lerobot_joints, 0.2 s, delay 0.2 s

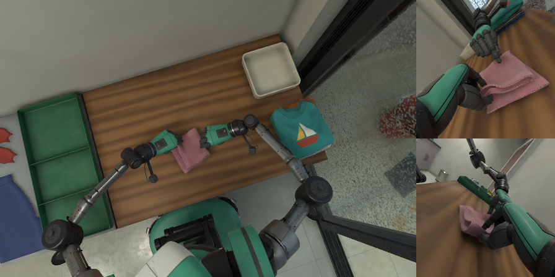R joints 48 64 -55 89 144 -65 -96, 456 -191 36, 0 56 -83, 2 83 56, 1, tips 17 33 124, 16 54 125, 7 45 63, -10 43 56, -22 42 51. L joints 71 30 -79 93 86 -35 -27, 497 -92 30, 7 -30 -95, -22 92 -31, 4, tips 15 -33 124, 16 -61 125, 7 -43 75, -10 -40 66, -21 -39 60. Torso joints 203. Base. Camera 301 -155 1164, 16 -5 -99, -32 -95 0
{"right_j1.pos": 47.6, "right_j2.pos": 64.1, "right_j3.pos": -55.2, "right_j4.pos": 89.4, "right_j5.pos": 144.3, "right_j6.pos": -65.2, "right_j7.pos": -96.4, "right_grip.pos": 1, "right_thumb_x.pos": 16.7, "right_thumb_y.pos": 33.3, "right_thumb_z.pos": 124.3, "right_index_x.pos": 16.3, "right_index_y.pos": 53.5, "right_index_z.pos": 125.4, "right_middle_x.pos": 6.5, "right_middle_y.pos": 44.8, "right_middle_z.pos": 63.0, "right_ring_x.pos": -9.9, "right_ring_y.pos": 43.0, "right_ring_z.pos": 55.9, "right_little_x.pos": -21.8, "right_little_y.pos": 42.0, "right_little_z.pos": 51.0, "left_j1.pos": 70.6, "left_j2.pos": 30.0, "left_j3.pos": -78.8, "left_j4.pos": 93.5, "left_j5.pos": 86.4, "left_j6.pos": -35.2, "left_j7.pos": -26.5, "left_grip.pos": 4, "left_thumb_x.pos": 15.4, "left_thumb_y.pos": -33.1, "left_thumb_z.pos": 124.4, "left_index_x.pos": 15.5, "left_index_y.pos": -61.1, "left_index_z.pos": 125.3, "left_middle_x.pos": 6.6, "left_middle_y.pos": -43.2, "left_middle_z.pos": 74.6, "left_ring_x.pos": -9.9, "left_ring_y.pos": -40.2, "left_ring_z.pos": 66.0, "left_little_x.pos": -21.2, "left_little_y.pos": -39.1, "left_little_z.pos": 59.9, "t1.pos": 202.9, "forward.pos": 0.0, "left.pos": 0.0, "turn_left.pos": 0.0}

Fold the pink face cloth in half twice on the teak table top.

{"right_j1.pos": 47.6, "right_j2.pos": 64.1, "right_j3.pos": -55.2, "right_j4.pos": 89.4, "right_j5.pos": 144.3, "right_j6.pos": -65.2, "right_j7.pos": -96.5, "right_grip.pos": 0, "right_thumb_x.pos": 16.5, "right_thumb_y.pos": 47.3, "right_thumb_z.pos": 119.9, "right_index_x.pos": 18.7, "right_index_y.pos": 38.8, "right_index_z.pos": 119.3, "right_middle_x.pos": 6.5, "right_middle_y.pos": 44.4, "right_middle_z.pos": 63.0, "right_ring_x.pos": -10.3, "right_ring_y.pos": 42.5, "right_ring_z.pos": 55.9, "right_little_x.pos": -21.2, "right_little_y.pos": 41.2, "right_little_z.pos": 51.6, "left_j1.pos": 71.5, "left_j2.pos": 29.1, "left_j3.pos": -79.2, "left_j4.pos": 92.9, "left_j5.pos": 85.5, "left_j6.pos": -36.4, "left_j7.pos": -25.0, "left_grip.pos": 0, "left_thumb_x.pos": 14.7, "left_thumb_y.pos": -40.4, "left_thumb_z.pos": 124.6, "left_index_x.pos": 15.7, "left_index_y.pos": -53.6, "left_index_z.pos": 125.6, "left_middle_x.pos": 6.6, "left_middle_y.pos": -43.3, "left_middle_z.pos": 73.9, "left_ring_x.pos": -10.0, "left_ring_y.pos": -39.9, "left_ring_z.pos": 66.2, "left_little_x.pos": -21.4, "left_little_y.pos": -38.7, "left_little_z.pos": 59.5, "t1.pos": 203.0, "forward.pos": 0.0, "left.pos": 0.2, "turn_left.pos": 0.0}
